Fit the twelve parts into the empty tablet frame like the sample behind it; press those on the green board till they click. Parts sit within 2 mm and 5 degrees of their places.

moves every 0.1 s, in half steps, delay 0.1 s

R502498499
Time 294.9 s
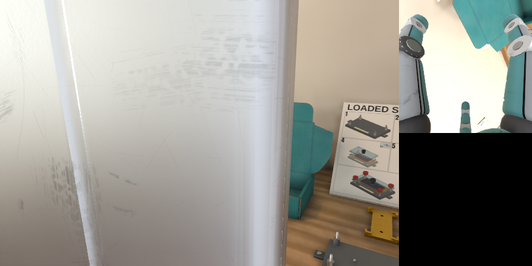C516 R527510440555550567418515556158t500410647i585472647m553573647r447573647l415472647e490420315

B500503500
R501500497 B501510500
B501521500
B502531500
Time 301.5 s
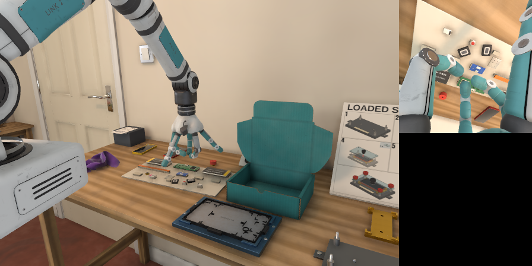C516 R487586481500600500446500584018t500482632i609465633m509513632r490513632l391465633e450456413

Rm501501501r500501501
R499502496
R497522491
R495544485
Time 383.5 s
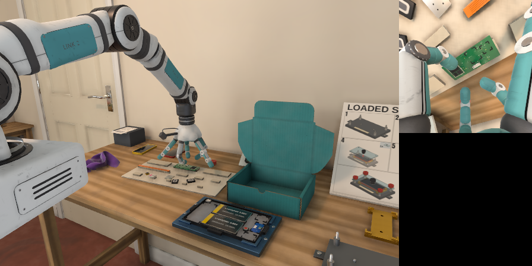C516 R484602509500600500546500589048t500468633i612464630m519526633r481525633l387463629e450486429

R492522501
R497514499
R499508498
R501504497501500502500
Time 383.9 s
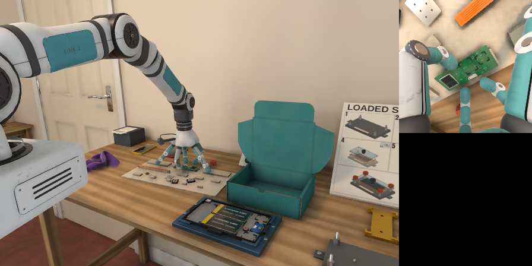C516 R482607510501600500546500589048t500468633i612464630m519526633r481525633l387463629e449490430

hold
hold
Ri501500499m499499500r501500500
Rt500504500m497497500r503497500
Rm497496500
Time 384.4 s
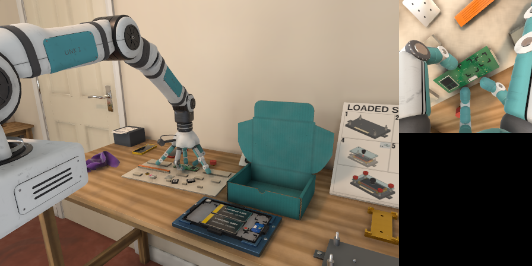C516 R482608510500600500546500589048t500468633i612464630m519525633r481526633l387463629e449490430

Rm497496500r503496500
Rm497496500r503496500
Rt500503499i501499499m499499499r501499499l501500501
Rt500504499m500499499r500499499l503501503
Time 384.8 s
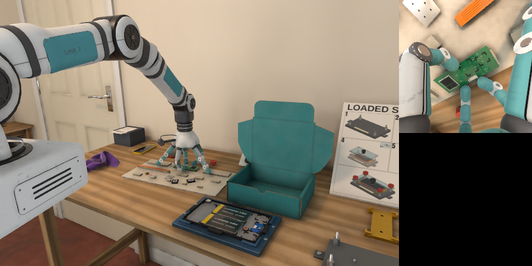C516 R482608510500600500546500589039t500472633i611464631m516522633r484522633l387463629e449490430

Ri499500500l504501504
Rt500503499
Ri499501501
Ri498501502l500501500
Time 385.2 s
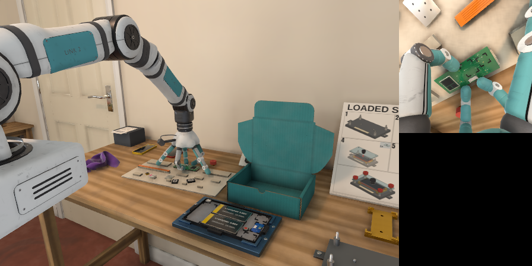C516 R482608510500600500546500589039t500473633i609464632m515522633r485522633l390464632e449490430

hold
R499492498
R499484498
R502468493
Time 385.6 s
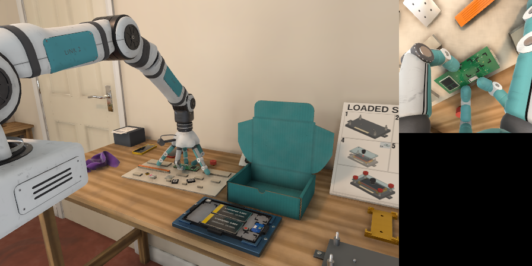C516 R482607510500600500546500589039t500473633i608465633m515522633r485522633l393466635e449490430

R503456484504502499500
R506446470511508496500
R506446456519514493500
R507446447523516492500
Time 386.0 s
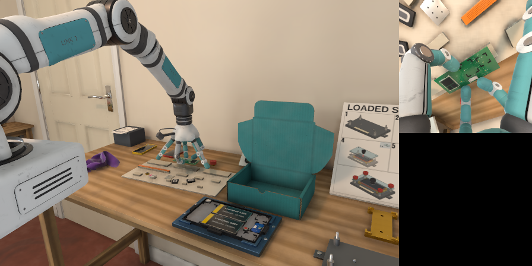C516 R483599507501600504549496587039t500473633i608465634m515522633r485522633l393466635e449479427

R509456435526524491500
R510464426529534492500
R510468420530540494500
R513472404524554502500
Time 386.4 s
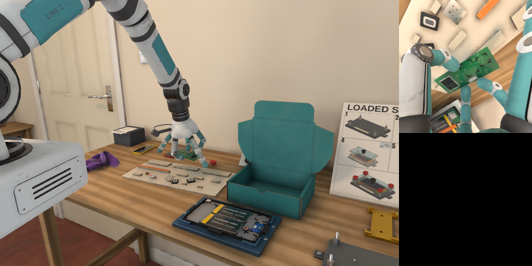C516 R485589494511597523563476574039t500473633i608465634m515522633r485522633l393466635e447456415

R517478386517570513500
R521486378513578519500
R521496378510580522500
R519506379508582523500
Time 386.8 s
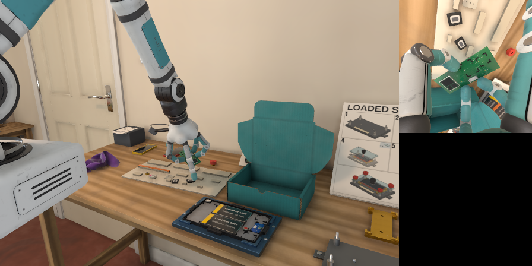C516 R489584471518594530591473530039t500473633i608465634m515522633r485522633l393466635e447443401

R520514376504580522500
R521524378488574527500
R522534382474566535500
R521544397471550532500
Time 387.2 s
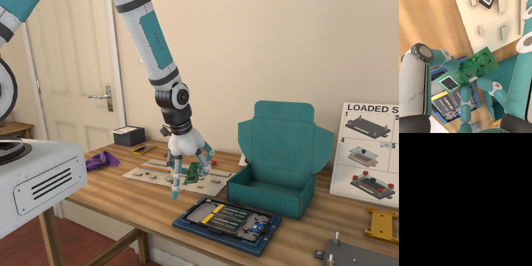C516 R493587444516597520595490472039t500473633i608465634m515522633r485522633l393466635e450439392

R518548417476532523500
R510544444484516514500
R505536466492506507500
R502520482
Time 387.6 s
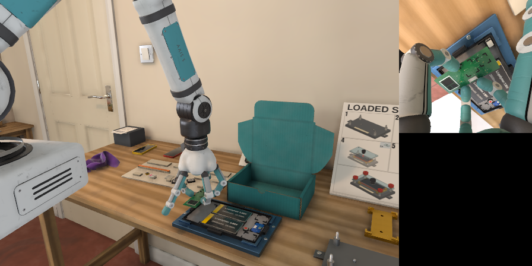C516 R496598426501600501585500447039t500473633i608465634m515522633r485522633l393466635e461445392

R500506494
hold
hold
hold
hold
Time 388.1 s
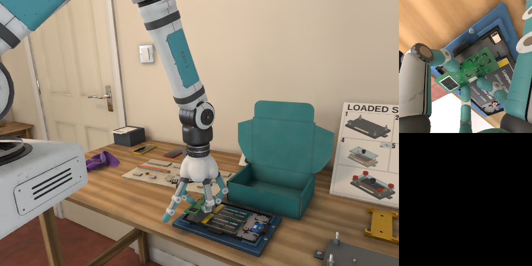C516 R497600424500600500585500447039t500473633i608465634m515522633r485522633l393466635e463447393

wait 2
R502506506
R503516509
R503518508
R501516504502500499500
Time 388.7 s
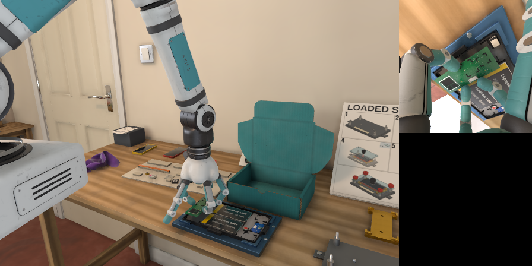C516 R497603425500600500585500447039t500473633i608465634m515522633r485522633l393466635e464448394

R500512500
R499508498
R499504498
R499502498
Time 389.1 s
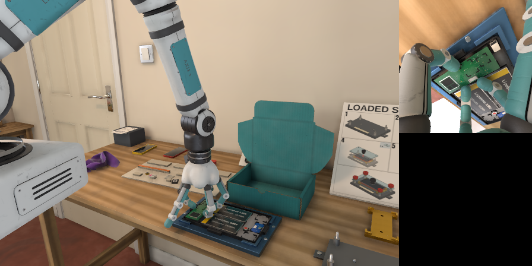C516 R497605426500600501585500447039t500473633i608465634m515522633r485522633l393466635e465451396

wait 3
R499498498
hold
R499500498
hold
hold
Rl496498497
Rt500501499i501500499m501500499r499500499
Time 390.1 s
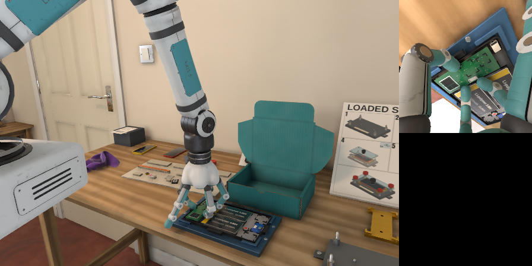C516 R497606426500600501585500447039t500473633i608465634m515522633r485522633l393466635e465451396

Rt500498499i503499497m502501499r498501499
Rt500497500i505498496m503502500r497502500l496498496
Rt500496500m502503500r498503500
Rm501502500r499502500
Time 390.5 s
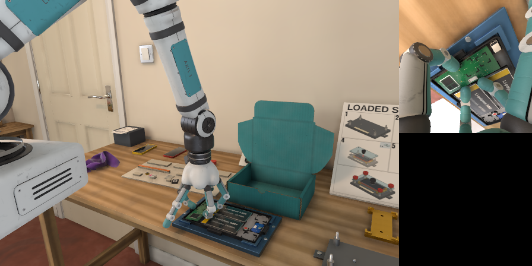C516 R497606426500600501585500447042t500471632i610464631m517523632r483523632l390464631e465451396

hold
R499494498
R499488498
R498484494
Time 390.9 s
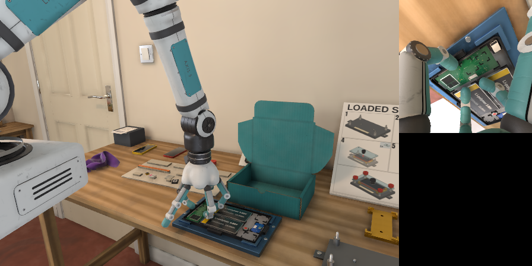C516 R497605426500600501585500447046t500469633i613463629m518525632r482525632l388463629e465451396

R495484491
R495488493
R499494496
hold
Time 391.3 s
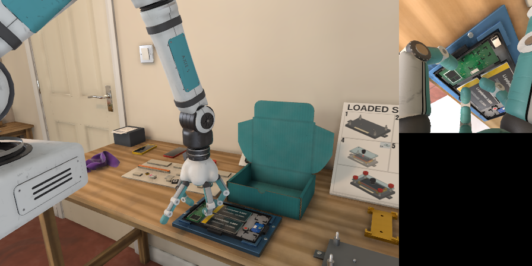C516 R497603425500600501585500447046t500469633i613463629m518525632r482525632l388463629e464448394

hold
R497480503499498498500t500501500m499499500r501499500
R494460513501494497500t500504500m498496500r502496500
R487446528509480490500
R479442543516464479500
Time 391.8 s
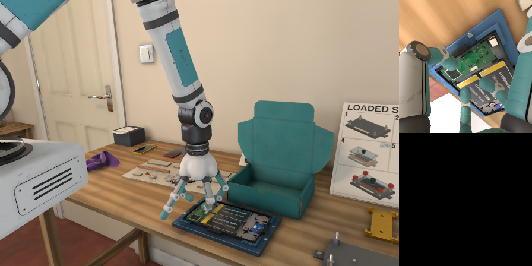C516 R496598426501600501586500449044t500470633i613463629m517524632r483524632l388463629e461446393

R475448555520450474500t500502500m499500500r501500500
R474462560520438472500m499500500r501500500
R476476559510430475500
R477484561500426481500
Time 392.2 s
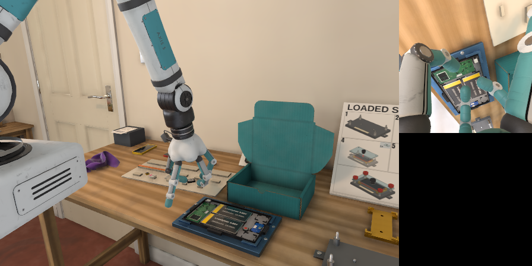C516 R492588438516597517598488482038t500473633i613463629m516522632r484522632l388463629e450437390

R479490560494426483500
R478496557492426484500
R478500557490426484500
R478504557490426484500
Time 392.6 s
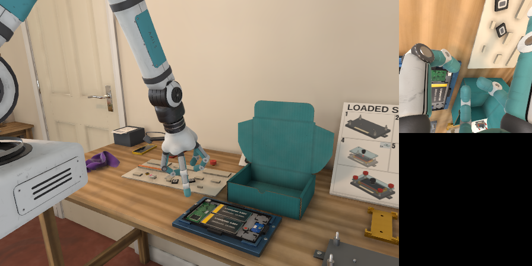C516 R487586452517596524589475537037t500474633i613463629m515522632r485522632l388463629e447438394

R478508559490426484500
R477512561487426488500
R478522565477428495500
R478530565469432502500
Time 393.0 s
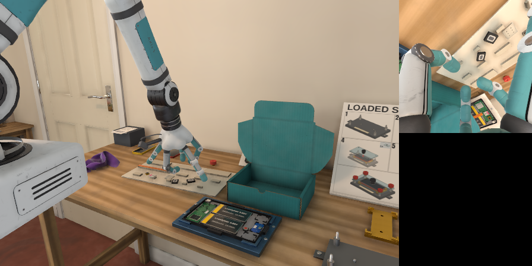C516 R482588465514596524552472581037t500474633i613463629m515522632r485522632l388463629e445442401

R481538560467444509500
R484544550470460513500
R489540534480478509500
R493530517491490503500
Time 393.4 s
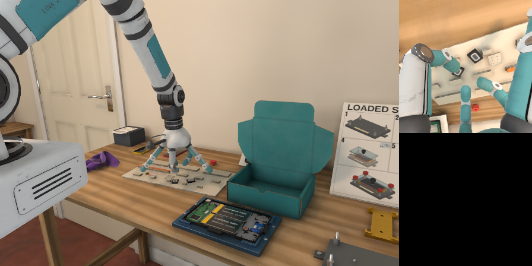C516 R477596478502600504513496599037t500474633i613463629m515522632r485522632l388463629e447457415

R498516505
hold
hold
hold
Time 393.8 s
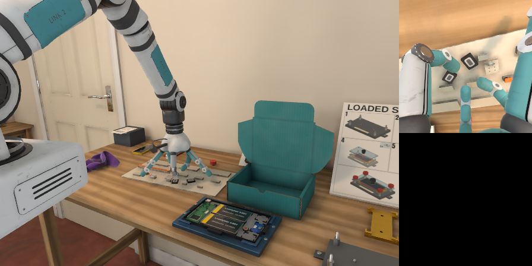C516 R476601481501600500509500600037t500474633i613463629m515522632r485522632l388463629e447462419

hold
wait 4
R491512499
R485524499501500502500
R487526498
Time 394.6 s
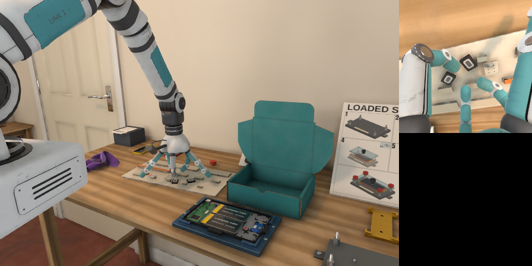C516 R475603481500600500509500600037t500474633i613463629m515522632r485522632l388463629e447463419

R493520498500500500500
R497514499
R499512498
R499508498
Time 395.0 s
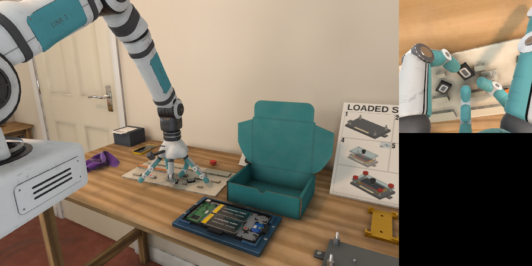C516 R474607481500600500509500600037t500474633i613463629m515522632r485522632l388463629e447466421

R499504498
hold
R501500497
Rt500502500m499499500r501499500
Rt500505500m498496500r502496500
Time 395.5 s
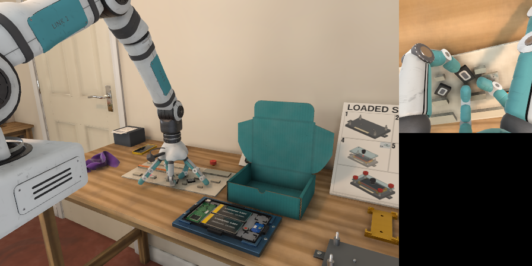C516 R474609481500600500509500600037t500474633i613463629m515522632r485522632l388463629e448467422

Rm498496500
Rt500504500m497496500r503496500
Rt500504500m497496500r503496500
Rt500501499m499499499r501499499l501500501
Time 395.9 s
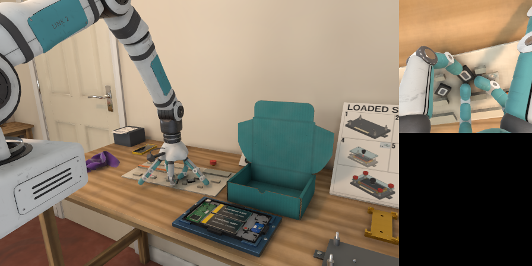C516 R474609481500600500509500600027t500479633i613463629m513517632r487518633l388463629e448467422

R499498498i498501502l503501503
Rr500500499l504501503
Rt500501500i497501502l502501502
Rt500501500i498501502l502501501
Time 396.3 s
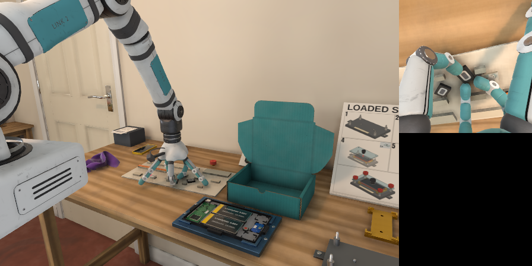C516 R474609481500600500509500600027t500479632i611464631m513517632r488517632l391464632e447467422

Ri497501502l502501502
Ri497501503l503501502
hold
hold
